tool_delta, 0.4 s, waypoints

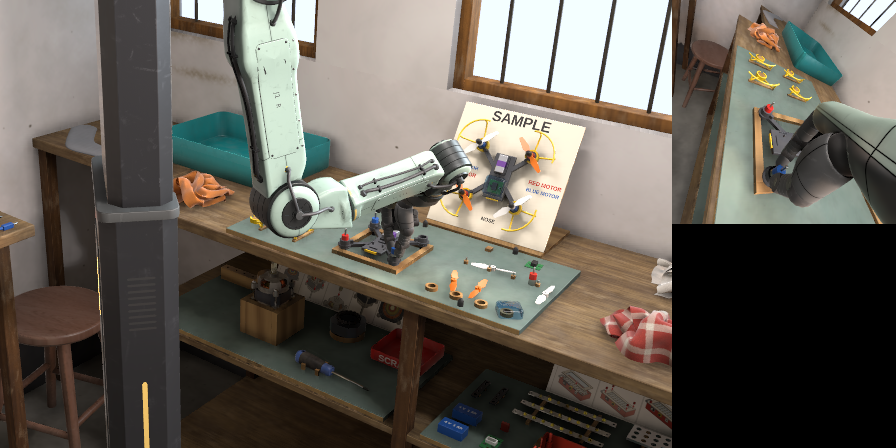R 167 774 1699, -2 100 2, -44 -2 90, 2, tips 19 40 148, 22 68 150, 8 54 76, -14 51 67. Base. Camera 838, 2 40 92, 100 -6 0

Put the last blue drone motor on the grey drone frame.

R500501504500500500498t502516495i503483494m500500500r500500500
